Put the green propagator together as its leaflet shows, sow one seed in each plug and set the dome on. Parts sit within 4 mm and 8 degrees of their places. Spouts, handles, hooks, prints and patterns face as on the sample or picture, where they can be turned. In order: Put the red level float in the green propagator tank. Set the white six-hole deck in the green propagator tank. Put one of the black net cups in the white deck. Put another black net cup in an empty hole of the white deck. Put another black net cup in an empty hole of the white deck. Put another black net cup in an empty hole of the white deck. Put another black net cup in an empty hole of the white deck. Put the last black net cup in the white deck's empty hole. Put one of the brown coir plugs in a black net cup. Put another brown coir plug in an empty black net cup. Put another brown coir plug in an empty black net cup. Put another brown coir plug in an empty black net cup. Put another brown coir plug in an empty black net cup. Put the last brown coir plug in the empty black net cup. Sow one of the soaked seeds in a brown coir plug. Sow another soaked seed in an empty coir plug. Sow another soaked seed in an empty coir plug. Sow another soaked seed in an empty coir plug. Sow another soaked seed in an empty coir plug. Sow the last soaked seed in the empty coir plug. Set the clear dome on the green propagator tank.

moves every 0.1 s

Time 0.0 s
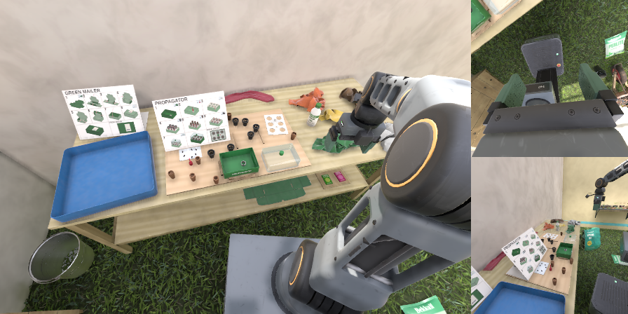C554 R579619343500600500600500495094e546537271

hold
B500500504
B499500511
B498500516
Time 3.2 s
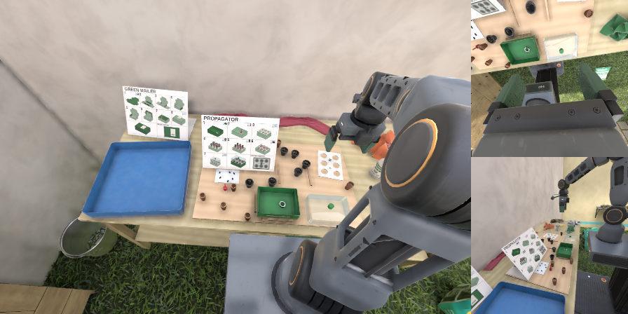C554 R579619343500600500600500495094e546537271

hold
hold
R500502500
R500506500e500506500
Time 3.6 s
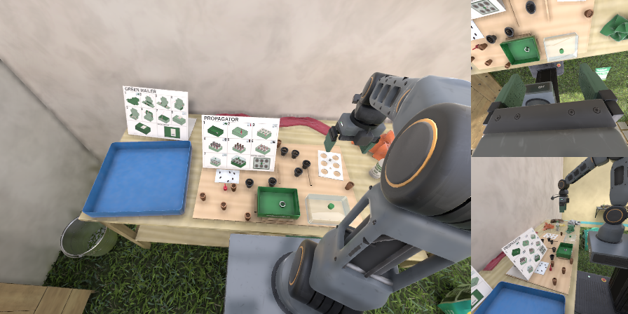C554 R579620343500600500600500495094e546536271

R500511500e500512500
R500515500e500516500
R500518500e500518500
R501523500e501520501
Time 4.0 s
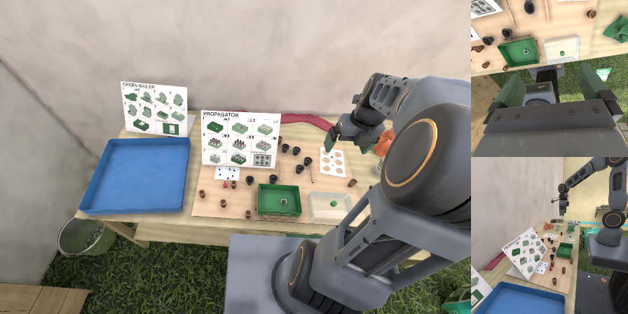C554 R579620343500600500600500495094e546536271

R501525500e501521502
R500523500e500521501
R500521500e500521500
R500521500e500521500
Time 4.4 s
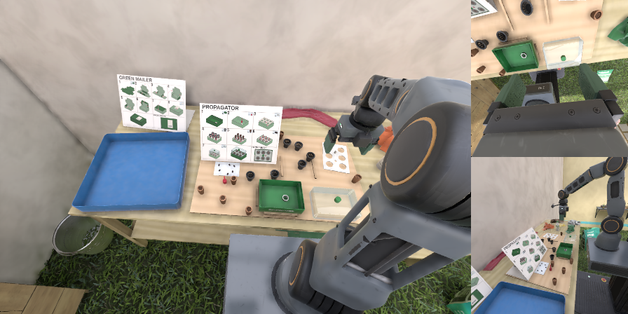C554 R579621343500600500600500495094e547536272

R500521500e500521500
R500519500e500521499
R500520500e500521499
R500521500e500521500
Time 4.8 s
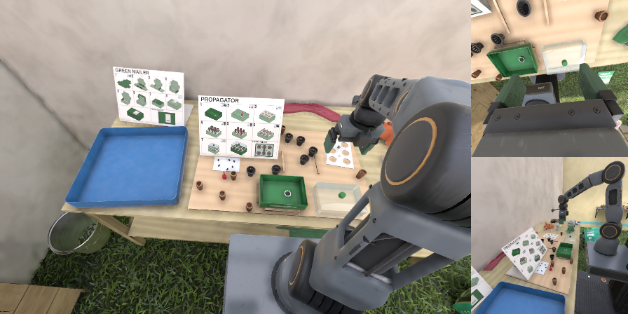C554 R579621343500600500600500495094e546536272

R500520500e500521500
R500520500e500521500
R500522500e500521500
R500521500e500521500
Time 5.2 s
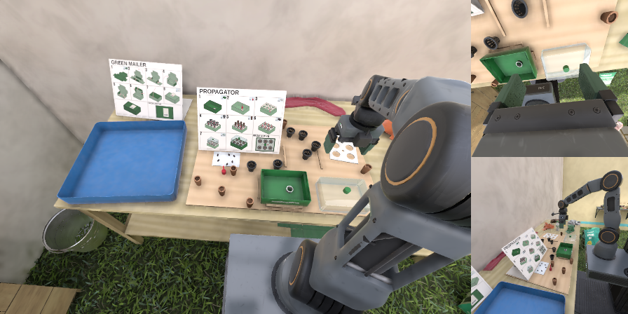C554 R579621343500600500600500495094e547536272

R500520500e500521500
R500520500e500521500
R500520500e500521500
R500521500e500521500
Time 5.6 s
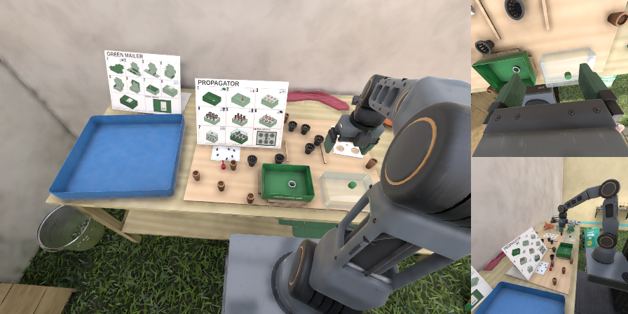C554 R579621343500600500600500495094e546537272

R500521500e500521500
R500521500e500521500
R500520500e500521500
R500521500e500521500
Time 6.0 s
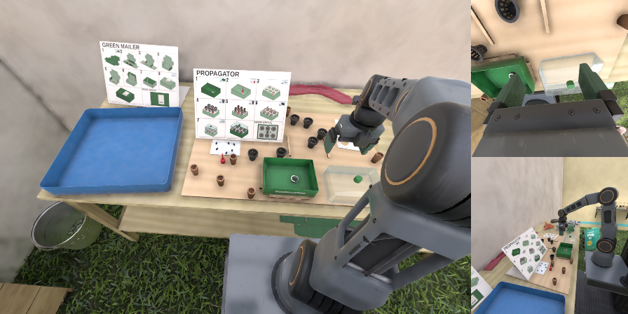C554 R579621343500600500600500495094e546536272

R500520500e500521499
R500516500e499521498
R500511500e499516498
R500506500e500509499
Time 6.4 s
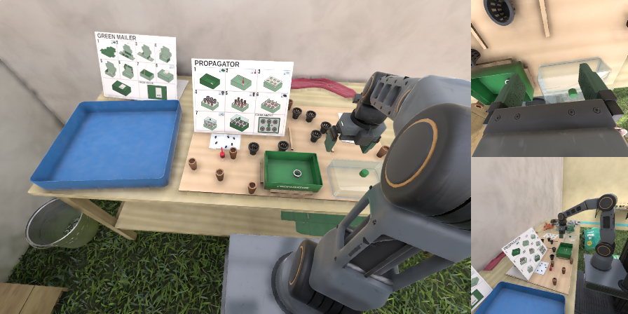C554 R579619343500600500600500495094e546537271

hold
hold
R491496500500500500460
R480492501500500500460
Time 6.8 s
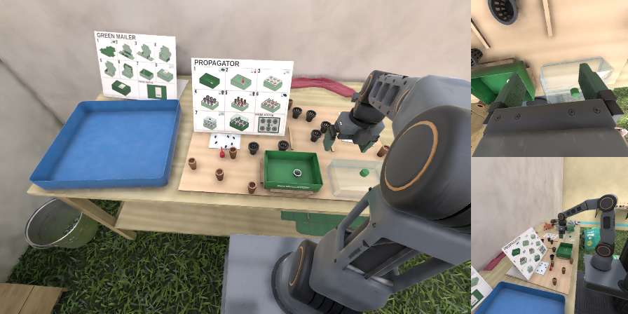C554 R578618343500600500600500495094e546537270

R466492502500500500460
R455496503500500500460
R449498504500500500460
R447500504500500500460
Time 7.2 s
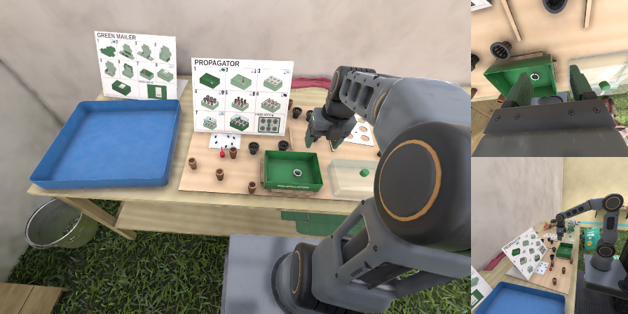C554 R557616344501600500600499495061e542536266

R446500504500500501460
R446500504500500501460
R446501504
R446501504
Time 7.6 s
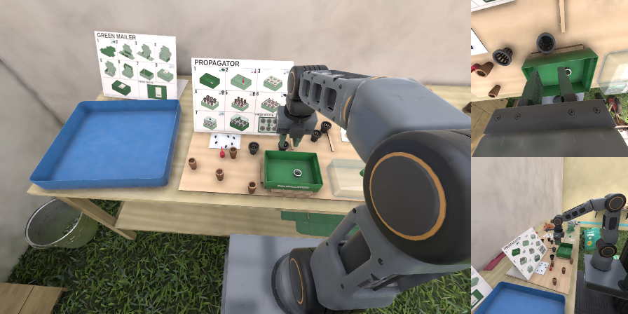C554 R533616346501600500600499495025e540536266

R446501504
R446500504
R446500504
R447500504
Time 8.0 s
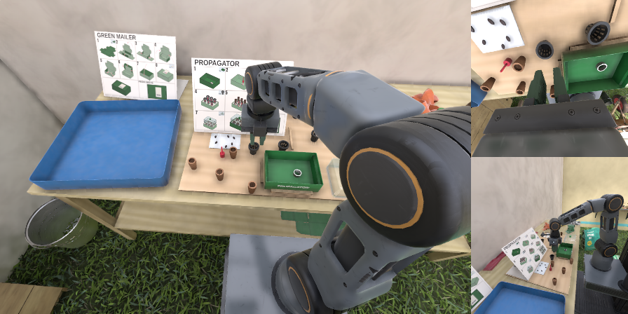C554 R510616347501600500600499495016e536536271

R448501504500501500500
R450501504
R457502504500500501500
R467502503
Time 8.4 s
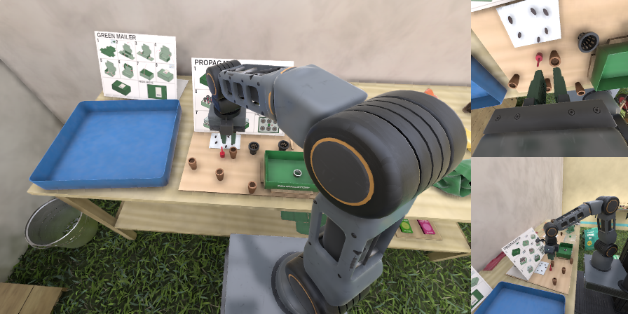C554 R490616349501600500600499494016e530539278

R479504502
R488506501
R495504501
hold
